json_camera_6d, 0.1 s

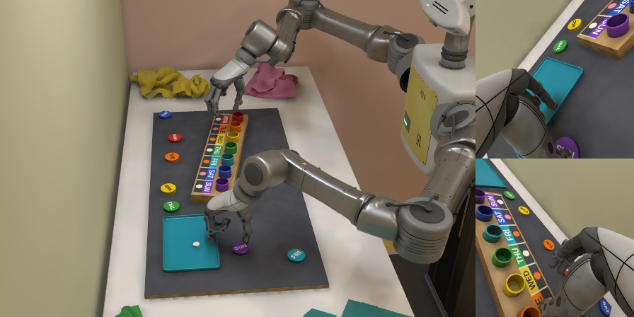R -33 -144 1872, -5 85 52, -88 21 -43, 48, tips 13 19 134, 25 84 135, 7 83 135, -11 43 71. L -21 181 1521, 9 85 51, 94 11 -34, 46, tips 12 -8 133, 16 -93 134, 7 -47 80, -11 -43 71. Base. Camera 1015, 0 -84 -54
{"right": {"position": [-0.033, -0.144, 1.872], "rotation": [0.481, 0.476, -0.736, -0.875, 0.212, -0.435], "gripper": 0.048, "thumb": [0.013, 0.019, 0.134], "index": [0.025, 0.084, 0.135], "middle": [0.007, 0.083, 0.135], "ring": [-0.011, 0.043, 0.071]}, "left": {"position": [-0.021, 0.181, 1.521], "rotation": [0.343, -0.508, 0.790, 0.935, 0.106, -0.337], "gripper": 0.046, "thumb": [0.012, -0.008, 0.133], "index": [0.016, -0.093, 0.134], "middle": [0.007, -0.047, 0.080], "ring": [-0.011, -0.043, 0.071]}, "base": [0.000, 0.000, 0.000]}

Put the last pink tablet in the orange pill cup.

{"right": {"position": [-0.033, -0.143, 1.872], "rotation": [0.481, 0.475, -0.737, -0.875, 0.212, -0.435], "gripper": 0.049, "thumb": [0.013, 0.018, 0.134], "index": [0.025, 0.083, 0.135], "middle": [0.007, 0.083, 0.135], "ring": [-0.011, 0.043, 0.071]}, "left": {"position": [-0.030, 0.182, 1.521], "rotation": [0.343, -0.508, 0.790, 0.935, 0.105, -0.338], "gripper": 0.046, "thumb": [0.012, -0.008, 0.133], "index": [0.016, -0.094, 0.135], "middle": [0.007, -0.047, 0.080], "ring": [-0.011, -0.043, 0.070]}, "base": [0.000, 0.000, 0.000]}
